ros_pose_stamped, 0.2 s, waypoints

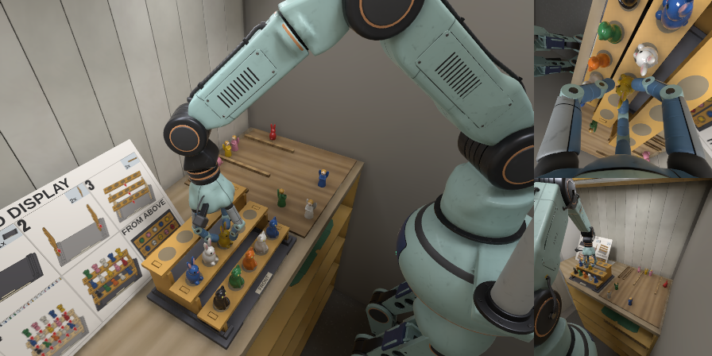R 433 289 132, -17 -3 -98, 98 -3 -17, 30, tips 0 -23 146, 20 11 146, -20 12 146. Base. Camera 118 630 643, 40 -67 -62, -86 -51 0
pose: {position: {x: 0.4332, y: 0.2889, z: 0.1320}, orientation: {x: -0.712, y: -0.696, z: 0.071, w: 0.051}}
gripper: {position: 0.0299}
thumb: {thumb_x: 0.0000, thumb_y: -0.0227, thumb_z: 0.1460}
index: {index_x: 0.0202, index_y: 0.0114, index_z: 0.1462}
middle: {middle_x: -0.0199, middle_y: 0.0115, middle_z: 0.1461}
base: {forward: 0.0000, left: 0.0000, turn_left: 0.000}

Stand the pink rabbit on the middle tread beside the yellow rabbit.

pose: {position: {x: 0.4373, y: 0.2890, z: 0.1560}, orientation: {x: -0.712, y: -0.696, z: 0.072, w: 0.051}}
gripper: {position: 0.0298}
thumb: {thumb_x: 0.0000, thumb_y: -0.0228, thumb_z: 0.1460}
index: {index_x: 0.0200, index_y: 0.0115, index_z: 0.1462}
middle: {middle_x: -0.0192, middle_y: 0.0122, middle_z: 0.1460}
base: {forward: -0.0001, left: 0.0000, turn_left: 0.000}
